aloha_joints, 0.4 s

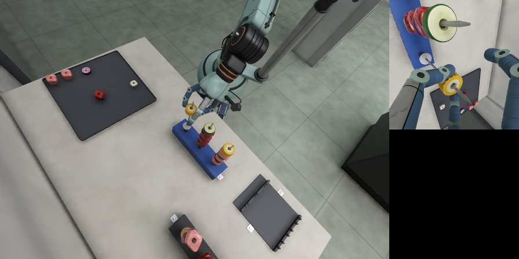R joints -1 -16 109 -23 46 79, 466 -63 232, 50 -27 -82, 29 -84 45, 58, tips 0 -7 146, 50 29 147, -39 24 148. Torso joints 63. Base. Camera 773 -45 743, -44 0 -90, -32 93 16
[-0.018, -0.278, 1.894, -0.409, 0.795, 1.371, 0.41, 0.000, -0.007, 0.146, 0.050, 0.029, 0.147, -0.039, 0.024, 0.148, 0.063, 0.000, 0.000, 0.000]

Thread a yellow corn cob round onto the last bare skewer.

[-0.013, -0.207, 2.087, -0.555, 0.558, 1.557, 0.30, 0.000, -0.003, 0.144, 0.050, 0.029, 0.147, -0.031, 0.017, 0.146, 0.063, 0.000, 0.000, 0.000]
